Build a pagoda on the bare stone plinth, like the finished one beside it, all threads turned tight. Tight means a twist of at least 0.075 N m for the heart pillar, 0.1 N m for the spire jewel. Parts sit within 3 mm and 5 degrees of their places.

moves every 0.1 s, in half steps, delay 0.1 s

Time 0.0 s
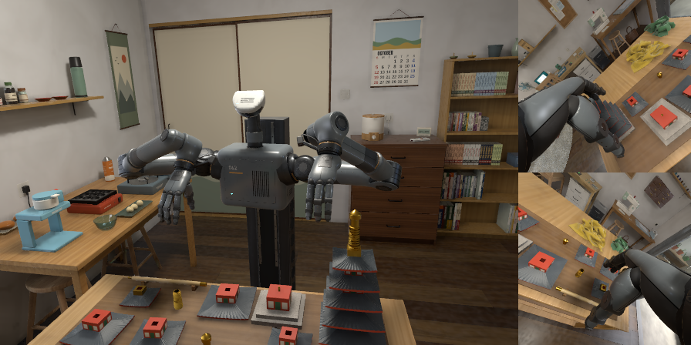C516 R433607510499600501466500406096t517487622i529606624m506607625r482607621e370583580 L534587464500600499535501594096t517513622i529394623m506393625r482393621e603589533

hold
R500496500 L500496500
R500486500e500486500 L500486500e500486500
R500472500e500472500 L500472500e500472500
R500460502e500460500 L500460502e500460500
R500450502e500454498 L500450502e500452500
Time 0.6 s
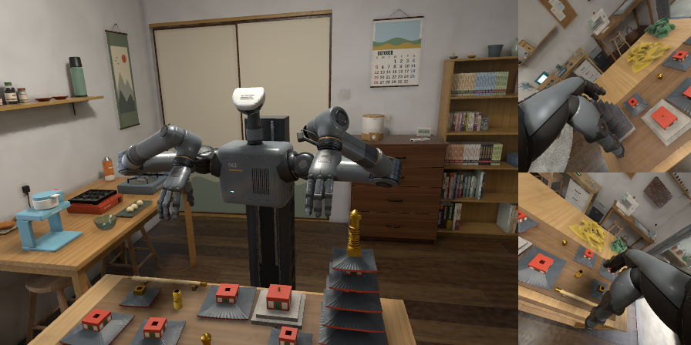C516 R433602509499600501466500406096t517487622i529606624m506607625r482607621e370580580 L534582464500600499535500594096t517513622i529394623m506393625r482393621e603586533

R500444500e502450498 L500444502e498448498
R500456500e500460498 L500456500e498458498
R500462500e500462500 L500462498e500462500
R500466500e500464500 L500466498e500464500
R500462500e500462500 L500462500e500462500
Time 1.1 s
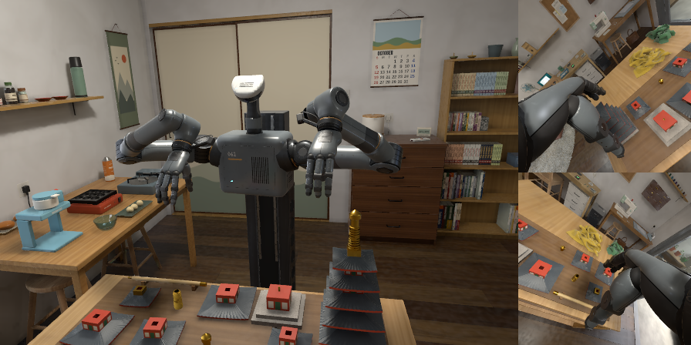C516 R433591510499600501466500406096t517487622i529606624m506607625r482607621e371569580 L534571464500600499535500594096t517513622i529394623m506393625r482393621e603573532

R500462500e500462500 L500462502e500462500
R500462500e500462500 L500462502e500462500
R500464500e500464500 L500464500e500464500
R500466500e500466500 L500464500e500466500
R500466500e500466500 L500466500e500466500
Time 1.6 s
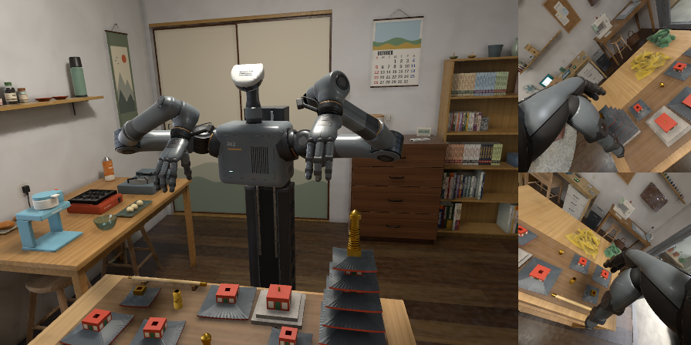C516 R433580509499600501466500406096t517487622i529606623m506607625r482607621e371558580 L534560464500600499535500594096t517513622i529394623m506393625r482393621e603563532

R500466502e500466502 L500466500e502466500
R500468502e500466502 L500468500e502468500
R500476500e498470502 L500476500e502474502
Re500482500
R500498500 L500498500
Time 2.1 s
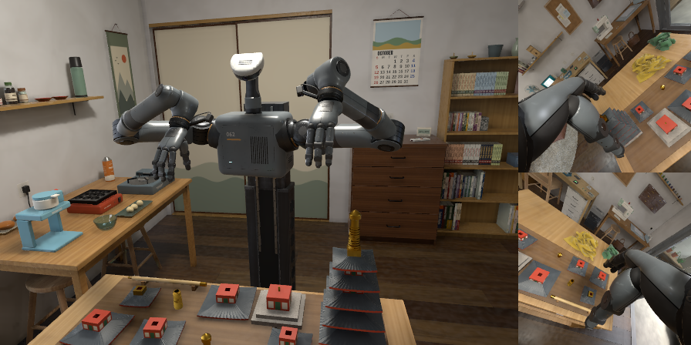C516 R433572510499600501466500406096t517487622i529606623m506607625r482607621e370549580 L534552464500600499535501594096t517513622i529394623m506393625r482393621e603555532

hold
hold
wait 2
R504500500500500498500
R510504502500500494500
R520508505502498486500e500504502
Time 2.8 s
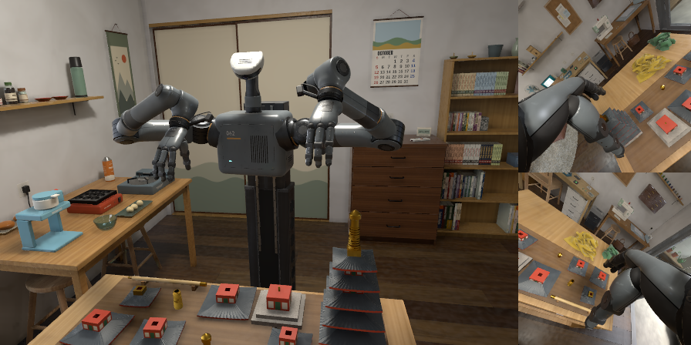C516 R433572510500600501466501406096t517487622i529606623m506607625r482607621e370549580 L534552464500600499535501594096t517513622i529394623m506393625r482393621e603554533

R532512507505498476500e498504506
R542514509507500468500e494508510
R554512514507502458500e496512510
R563508518512504450500e494516512
R571502522516506441500e493516516
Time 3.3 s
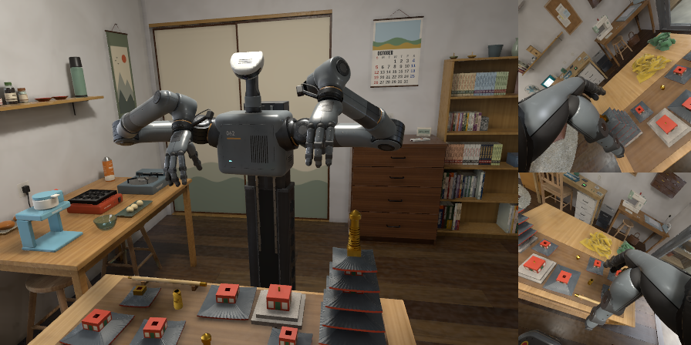C516 R444575512524597505468513406096t517487622i529606623m506607625r482607621e370551581 L534552464500600499535500594096t517513622i529394623m506393625r482393621e603554533

R577492523520510433500e491520518
R577478523525516425500e493520518
R575462519531522415500e493524522
R566444510539530407500e493522526
R550426496547536404500e493520526
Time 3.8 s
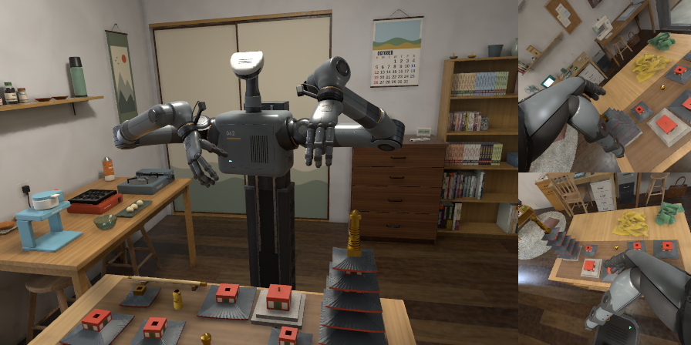C516 R466570518579560514477549416096t517487622i529606623m506607625r482607621e368556586 L534552464500600499535500594096t517513622i529394623m506393625r482393621e603554533

R529416477554542400500e493522528
R500414456562548396500e495528528
R466420433570554392500e495528532
R433436412578558391500e495526532
R401462399584562387500e497526532
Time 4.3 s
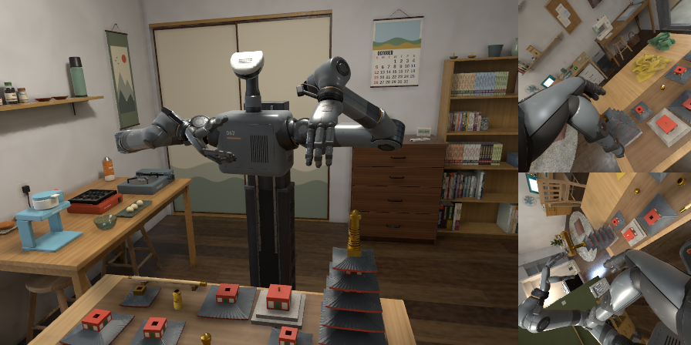C516 R473548510597480488512586451096t517487622i529606623m506607625r482607621e367562593 L534552464500600499535501594096t517513622i529394623m506393625r482393621e603554533

R381488398586562387500e497526532
R383508410584556391500e499522522
R402516429582544393500
R430516448576532397500
R457518462574524401500e504516488
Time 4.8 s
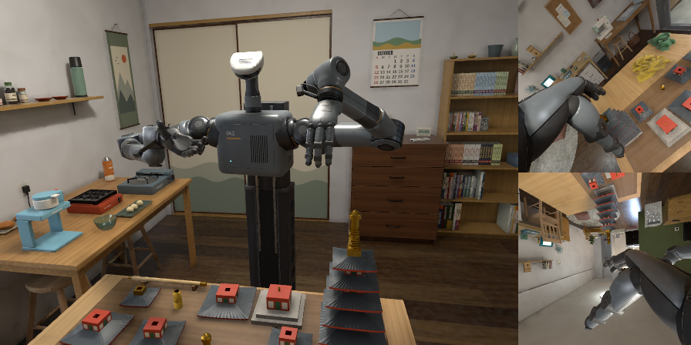C516 R440541481516454413585551489096t517487622i529606623m506607625r482607621e366567598 L534552464500600499535501594096t517513622i529394623m506393625r482393621e603554533

R481524477571518404500
R498534488571512410500
R510546498571510418500e507514482
R514558506573512426500e507518484
R506574512574516435500e506518490
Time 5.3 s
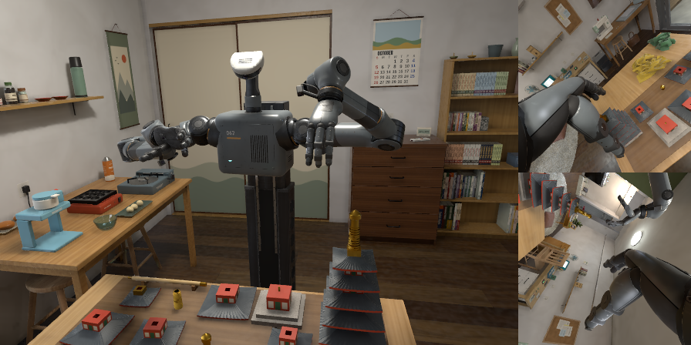C516 R434552475487522403595475481096t517487622i529606623m506607625r482607621e368571594 L534552464500600499535501594096t517513622i529394623m506393625r482393621e603554533

R491588518574520447500e504516498
R471604525575526459500e502518508
R457610535573528469500e501518516
R452604542567526478500e501516520
R454594548561522486500e501514520
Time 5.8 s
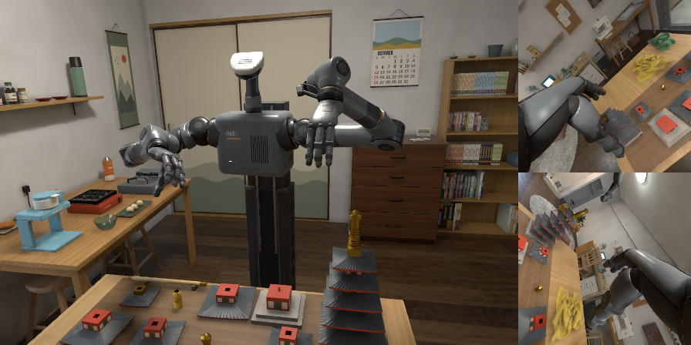C516 R430580483495582443569462438096t517487622i529606623m506607625r482607621e369576595 L534552464500600499535500594096t517513622i529394623m506393625r482393621e603554533

R460582551554520490500e499512520
R468566549546516494500e499510516
R474554545538512495500e500508514
R481540539530508495500e502506510
R487528532524506497500e502506506
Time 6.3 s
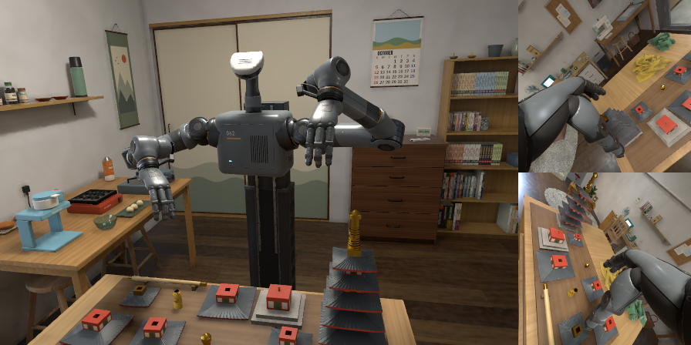C516 R421601498498599487553490416096t517487622i529606623m506607625r482607621e369579600 L534552464500600499535501594096t517513622i529394623m506393625r482393621e603554533

R493518522516504499500
R498510510
R498502502502500500500
hold
R500498500
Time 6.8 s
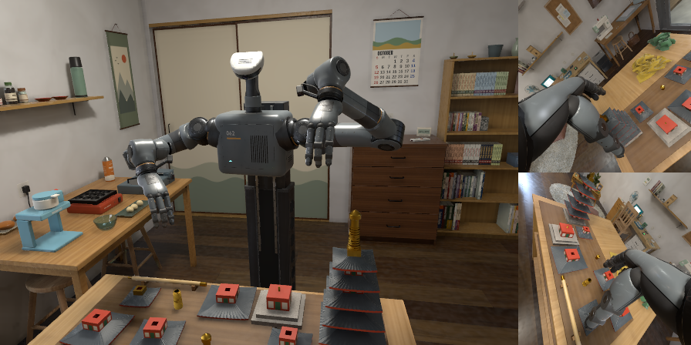C516 R419606503500600500550500414096t517487622i529606623m506607625r482607621e369580602 L534552464500600499535501594096t517513622i529394623m506393625r482393621e603554533

hold
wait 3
Rr501485502
Rr504457493
Rr505439466
Rr503453449
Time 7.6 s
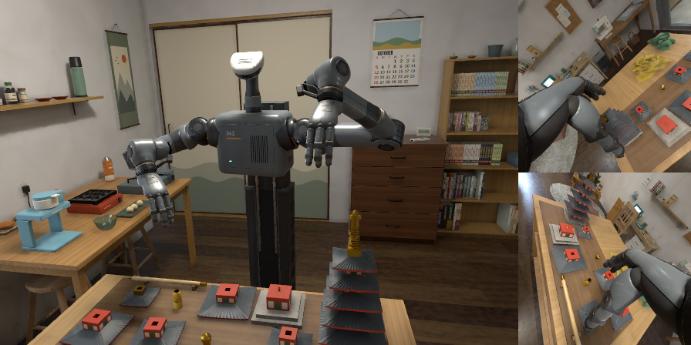C516 R419606503500600500550500414096t517487622i529606623m506607625r485573618e369580602 L534552464500600499535500594096t517513622i529394623m506393625r482393621e603554533

Rr501480457
hold
Rr500500493
R500502500500502500500t500501501i500499501m500498500
R500522500500512500500t500507502i499493501m500493500 L520490495
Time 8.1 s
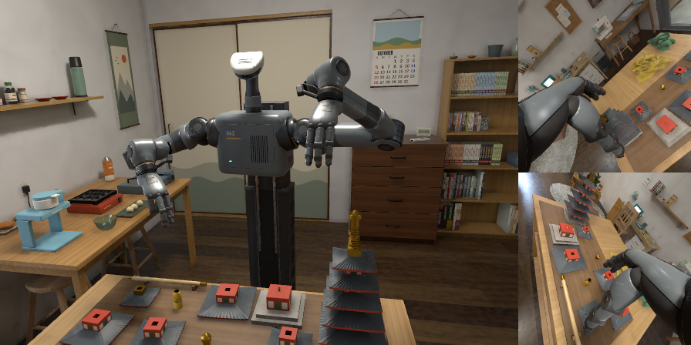C516 R419606503500600500550500414096t517487622i529606624m506607625r487540568e369580602 L534552464500600499535500594096t517513622i529394623m506393625r482393621e603554533

R502548500500526500500t500511502i499488501m500488500 L545480486
R502576498500542500500i499486500m500488500 L565472478
R502596498500552500500t500511500i499488500m500488500 L577468475
R502604498500556500500t500510500i499488500m500488500 L583464473
R502608500500556500500t500510499i499487500m500488500 L583464471
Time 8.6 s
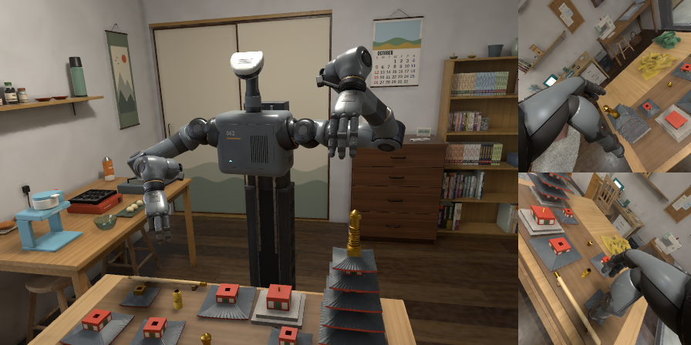C516 R419624503500600500519500402071t517502624i527587625m506590625r487540567e372588605 L549545459500600499535501594096t517513622i529394623m506393625r482393621e604555534

R502608500500554500500t500510500i499488500m500488500 L581462471500500500500
R502604498500548500500t500511500i499488500m500488500 L579464473
R502586498498530500500t500511500i500495500m500489500 L569468476
R502562500498512502500t500510500i500496500m500495500 L553476484
R500536502t500500499i500498500 L530486491
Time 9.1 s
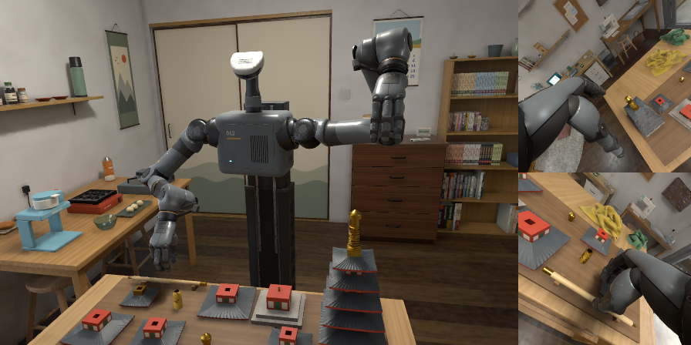C516 R419649503500600500480500402037t517518624i526571625m506571625r487540567e383605607 L569535451499600499534501594096t517513622i529394623m506393625r482393621e603550534

R498514502500500500500t500510498i499492499m500493498r500501498
Rt500503500i500499500m500498500r500501500
Rt500503500
Rt500506499i500498499m500497499r500500499
Rt500500501i500501500m500501500r500499500
